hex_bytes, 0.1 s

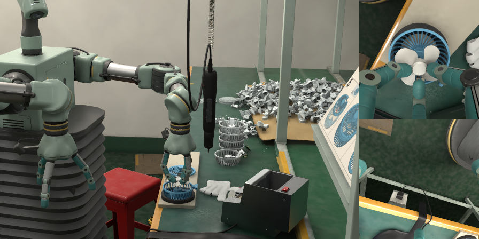R -295 614 1378, 0 100 0, 23 0 97, 142, tips 0 -82 147, 71 41 147, -71 41 147. L 8 709 1677, 0 100 0, 50 0 87, 20, tips 0 20 146, 16 -10 146, -13 -7 144. Base. Camera 786, 0 30 95, 100 -1 0

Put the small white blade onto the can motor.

80080080080080080000080080080080080080080080080080680083D800800800F69800800800800800800800800800800800800
